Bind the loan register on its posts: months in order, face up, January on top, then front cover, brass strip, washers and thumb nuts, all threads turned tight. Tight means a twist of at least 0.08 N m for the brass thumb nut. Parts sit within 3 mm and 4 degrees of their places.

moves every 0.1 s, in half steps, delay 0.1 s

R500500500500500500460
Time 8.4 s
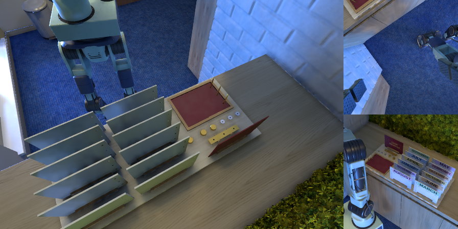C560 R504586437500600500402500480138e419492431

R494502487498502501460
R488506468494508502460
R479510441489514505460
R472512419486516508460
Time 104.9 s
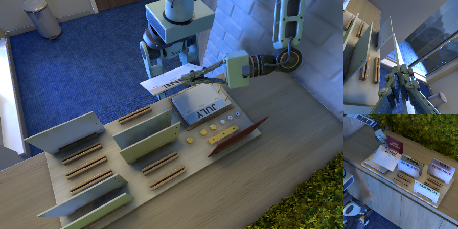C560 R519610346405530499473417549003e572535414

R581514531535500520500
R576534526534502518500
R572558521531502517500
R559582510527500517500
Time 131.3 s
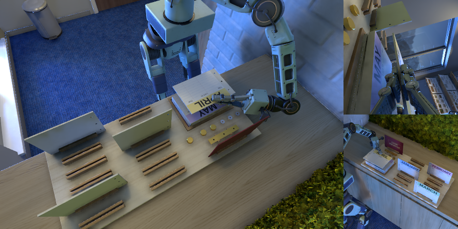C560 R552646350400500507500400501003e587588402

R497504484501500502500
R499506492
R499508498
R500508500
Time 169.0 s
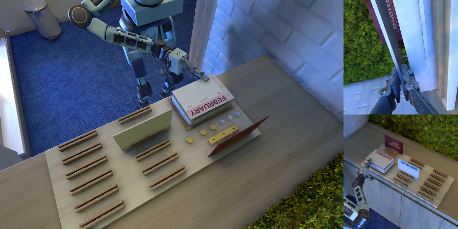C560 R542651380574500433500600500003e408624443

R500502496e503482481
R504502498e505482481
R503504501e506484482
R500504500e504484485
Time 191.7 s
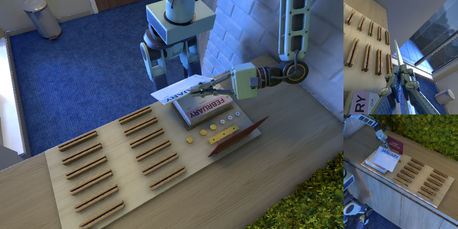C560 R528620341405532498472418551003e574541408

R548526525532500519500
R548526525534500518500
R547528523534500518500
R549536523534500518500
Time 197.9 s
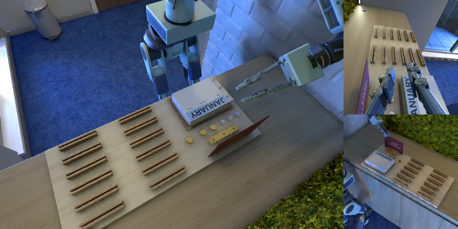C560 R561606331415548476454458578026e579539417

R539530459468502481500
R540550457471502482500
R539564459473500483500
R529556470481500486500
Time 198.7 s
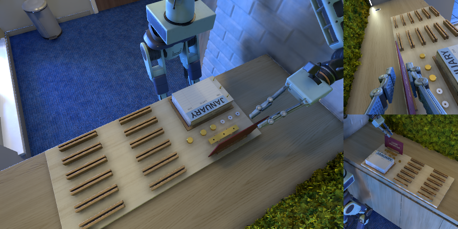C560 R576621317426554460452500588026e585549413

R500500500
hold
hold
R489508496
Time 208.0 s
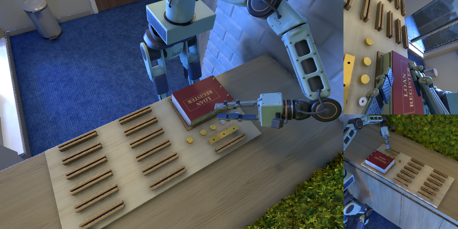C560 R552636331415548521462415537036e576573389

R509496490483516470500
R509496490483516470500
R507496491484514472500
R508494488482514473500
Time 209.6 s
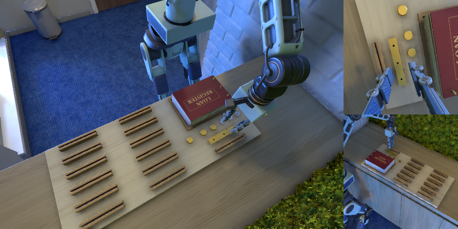C560 R559642321493600503449494586036e550532396

R500544500493506490500
R500524500
R500512500498500496500
hold
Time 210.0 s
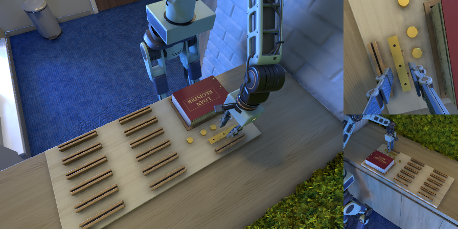C560 R559651321499600499452501587036e548532394

hold
R501500502
hold
R500504500
R502518499
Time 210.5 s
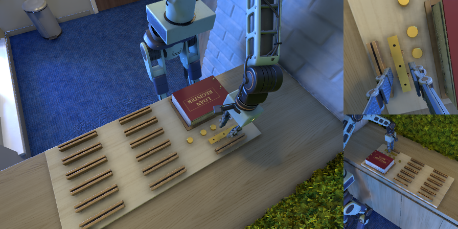C560 R559651321500600499451501587036e548532394

R502534499
R502540499502500499500
R500534500
R499518498
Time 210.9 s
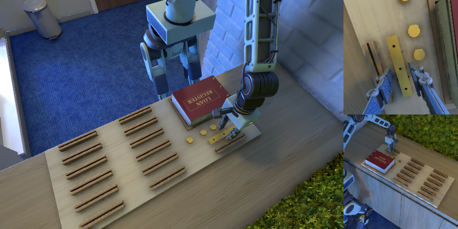C560 R560657321500600500451500587036e548536391

R500506500
hold
R498500501500500500464
hold
R500500500
hold
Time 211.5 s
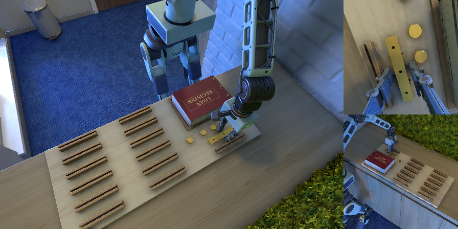C560 R559660321500600500451500587036e548537390

hold
hold
hold
hold
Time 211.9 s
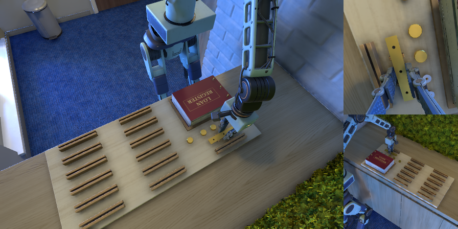C560 R559660321500600500451500587021e548537390

R500496500500502500500
R498484501500504500500
R499468503500510500500
R499462507500520500500
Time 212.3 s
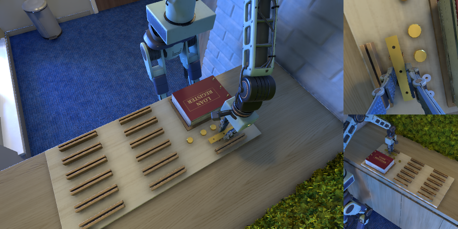C560 R559658321501600500453500588021e548536391

R499462509500528500500
R498462510501534502500
R498460510501536502500
R497460512500536500500
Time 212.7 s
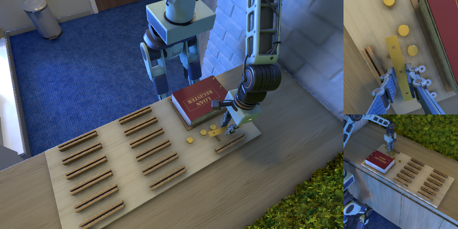C560 R559651322501600499467501595021e549531395

R497462512500536500500
R496466515500536500500
R497472519501534502500
R494482527501536502500
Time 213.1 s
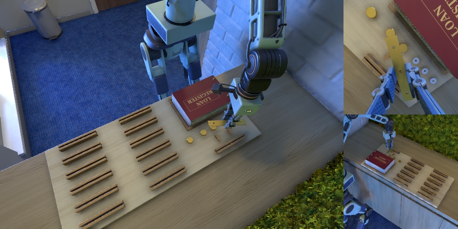C560 R558642326501600499498501600021e550527401

R493492534502536499500
R491498539502536499500
R491498541501534502500
R489500541501534502500
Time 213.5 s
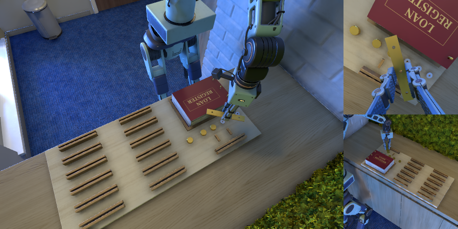C560 R557639333501600500525500597021e550523406

R489500541500536500500
R489500541500536500500
R491498541501534502500
R491498541503534501500
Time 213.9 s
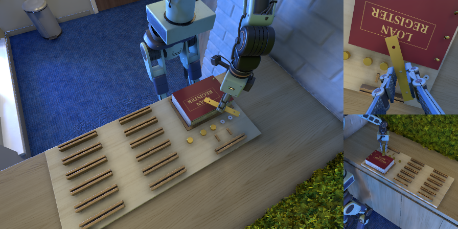C560 R554639341501600499548500588021e551518413

R491500541503536501500
R490500543501536502500
R492500543500536500500
R490504543500534500500
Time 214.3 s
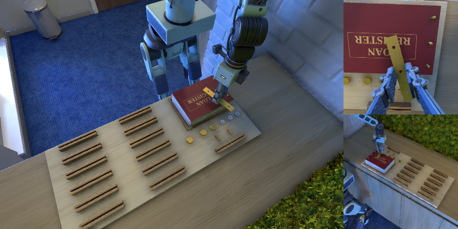C560 R552639351500600500572500570021e551515419

R489508540501530502500
R492508532501522502500
R496504517500514500500
R498502510502508499500
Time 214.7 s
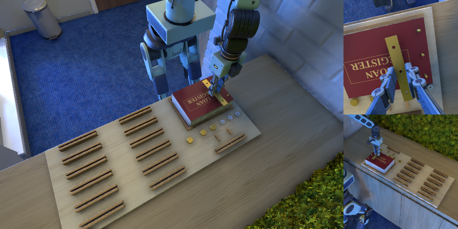C560 R550641359500600500585500552021e550513425

R498502505
R499502503500502500500
hold
hold
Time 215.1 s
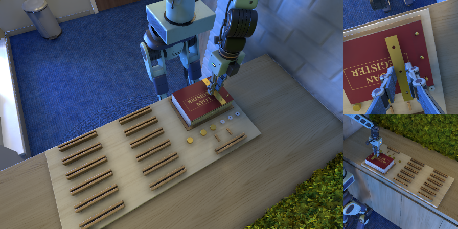C560 R550641360500600500587500549021e550512425

hold
R510500509
R521500519498500501500
R532502530
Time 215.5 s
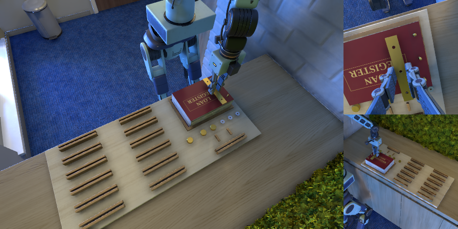C560 R551642362500600500588500548021e550512426

R536502533
R530504529499500498500
R521504519
R512504512
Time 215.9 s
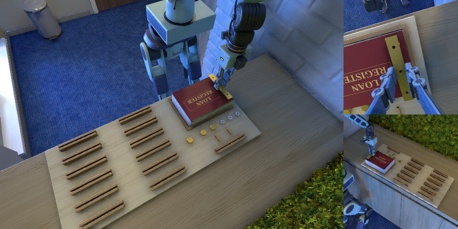C560 R557642368500600499588500548021e551511431

R506504504
R503508501
R500510500
R500510500
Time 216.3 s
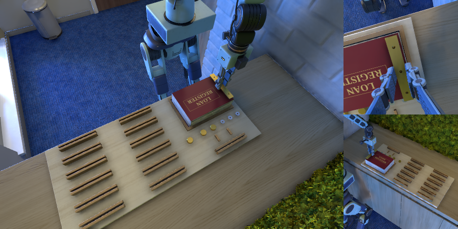C560 R559644369501600499588500548021e552511431

R500508500
R500506500
hold
hold
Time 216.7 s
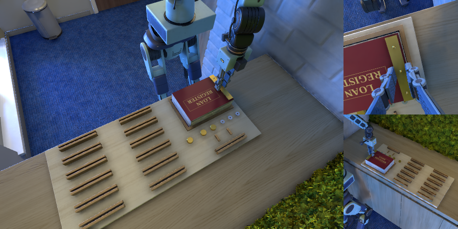C560 R559645369501600499588500548021e553512430

hold
R500500500
R500502500500500500510
R500502500500500500509
R500500500
hold
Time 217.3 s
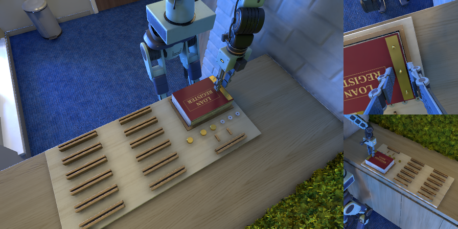C560 R559646369501600499588500548030e553512430

R500496500
R503480497
R508466488
R529474461
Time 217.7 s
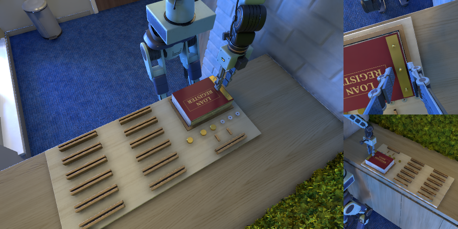C560 R560643369501600499588500548030e552511431

R549490436500500500497
R563502419
R564510416
R551536432500500500500
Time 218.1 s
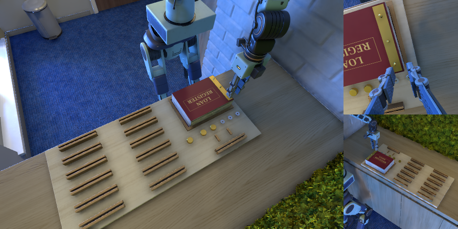C560 R569640357501600499588500548027e558516426

R537560454
R522558471
R510540487
R503522497
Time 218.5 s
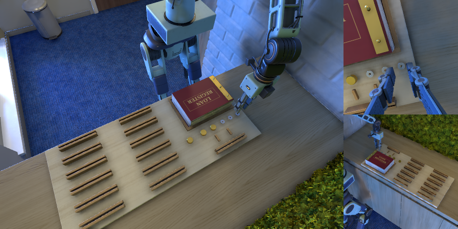C560 R578651345500600500588500548027e568528415

R499512498
hold
R500502500
hold
hold
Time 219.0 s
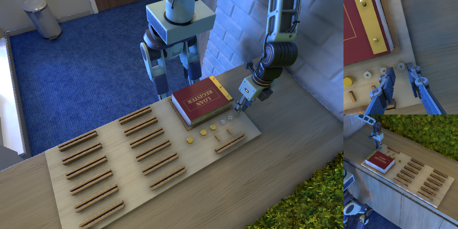C560 R578654345501600499588500548027e568530414

R500512500
R501524502
R501530502
R500526500
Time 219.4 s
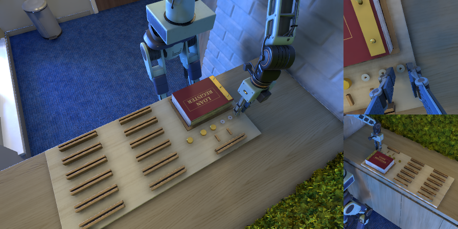C560 R578656345501600499588500548027e569531413

R500514500
hold
hold
R500500500500500500473
hold
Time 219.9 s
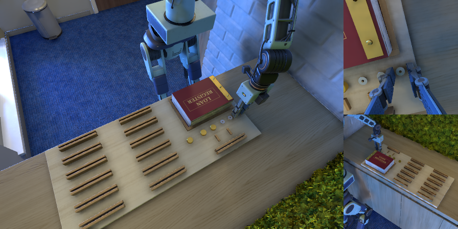C560 R578660345501600499588500548027e570532411

hold
hold
hold
hold
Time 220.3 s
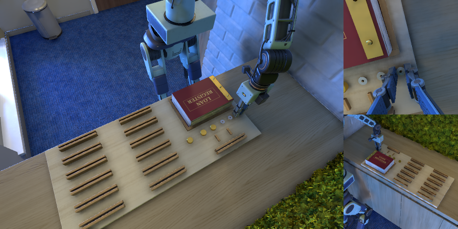C560 R578660345501600499588500548017e570533411

R498490501
R496470502
R494446507
R489424515
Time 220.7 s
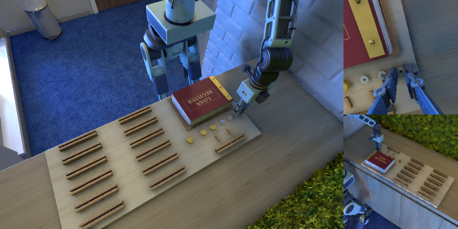C560 R578657345501600499588500548017e569531413

R478424531
R463436551
R450462567
R444484576
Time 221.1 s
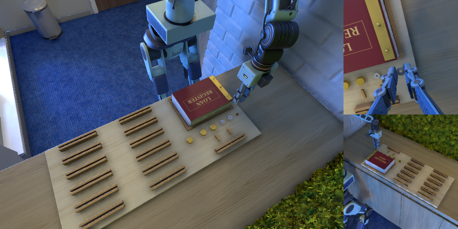C560 R574643350501600498588500548017e562520423

R442498577
R445506574
R456508560
R472508540
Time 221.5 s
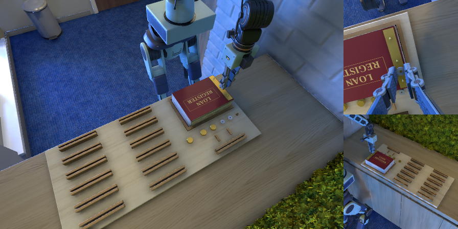C560 R562640366501600498588500548017e551510433

R483508522
R491506510
R496502506
R497502503
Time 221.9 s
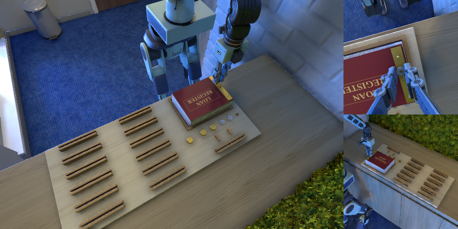C560 R556642374501600499588500548017e548508435

hold
hold
hold
R495500513
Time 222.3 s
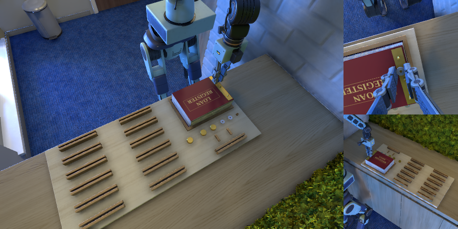C560 R556642375501600499588500548017e548508435

R491502524
R489504524
R491506519
R495506513
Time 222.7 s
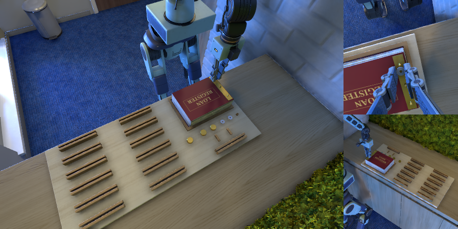C560 R554642378501600499588500548017e545507437

R498504505
R498504501
R500506500
R500506500
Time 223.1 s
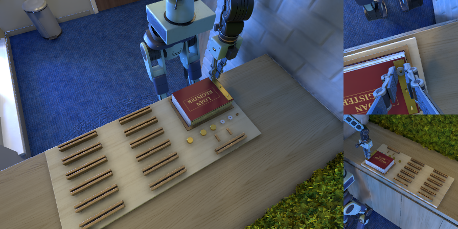C560 R553643380501600499588500548017e545507437

R500506500
hold
hold
hold
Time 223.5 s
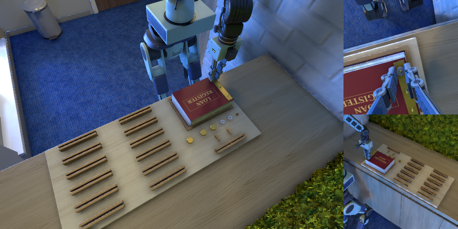C560 R553645380501600499588500548017e546507436

R500502500
R500504500500500500510
R500502500500500500509
hold
hold
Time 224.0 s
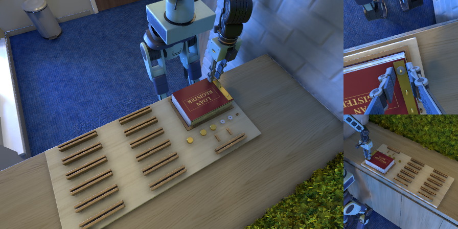C560 R553645380501600499588500548026e546507436

R502498499
R503482492
R507468480
R519476448500500500503
R533492419500500500500
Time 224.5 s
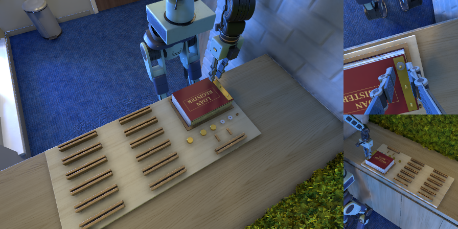C560 R554641378501600499588500548026e545507437

R540502400
R541502398
R539500398
R538506401
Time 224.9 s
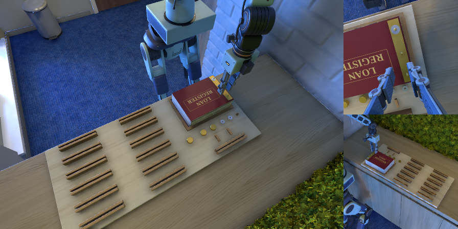C560 R561640361500600499588500548029e556515426

R531534419
R521558447
R512558473
R505542491
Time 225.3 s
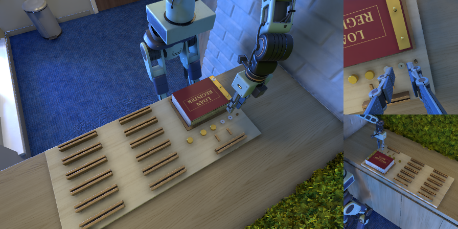C560 R568645342500600500588500548029e564527413

R499524498
R498512501
R501506502
R501502502
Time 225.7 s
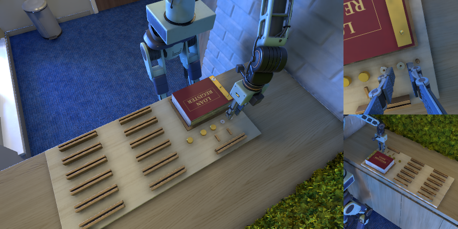C560 R569653340501600499588500548029e565530410

hold
hold
R500512500
R500526500
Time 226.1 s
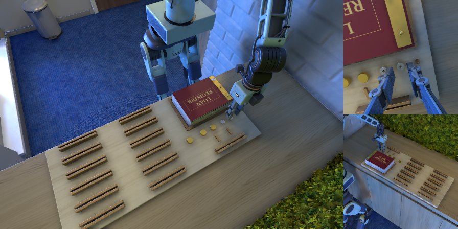C560 R569654340501600499588500548029e565530410

R498530501
R498526501
R500514500
hold
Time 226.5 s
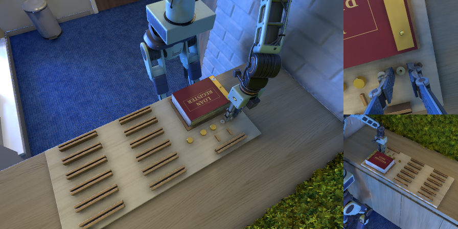C560 R569660340501600499588500548029e566533408

hold
R500500500500500500471
hold
hold
hold
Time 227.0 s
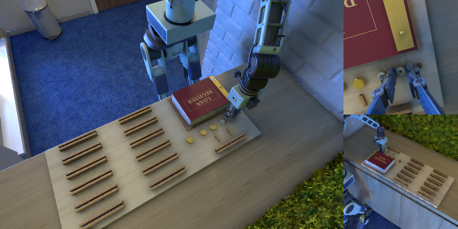C560 R569660340501600499588500548018e567533407

hold
hold
R501496502
R501480502
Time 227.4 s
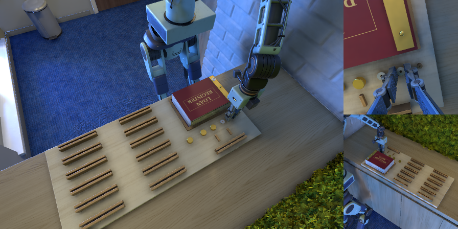C560 R569660340501600499588500548017e567533407

R499460503
R495436509
R493420518
R487428545
